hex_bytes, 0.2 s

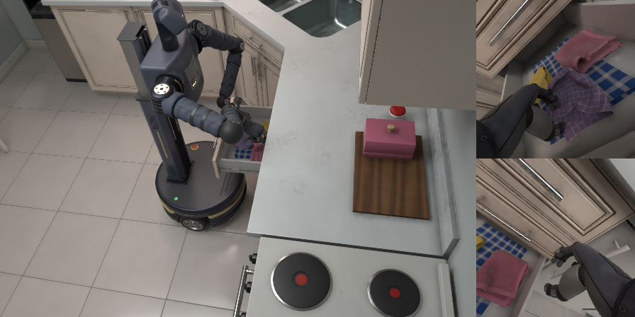R -72 1503 1355, 7 100 -2, 98 -7 -21, 44, tips 15 17 125, 24 76 126, 6 76 125, -10 40 66, -22 40 59. L -154 1706 1611, -3 100 1, -98 -3 21, 31, tips 15 -23 124, 24 -70 125, 6 -70 125, -10 -40 66, -21 -39 60. Base. Camera 2196, -9 77 64, 99 11 0

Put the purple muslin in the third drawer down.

8008008008008008008B38008008008008008008008008008008008008008008007FE7FB82E800800800AB4800800800800800800800800800800800800800800800800800800
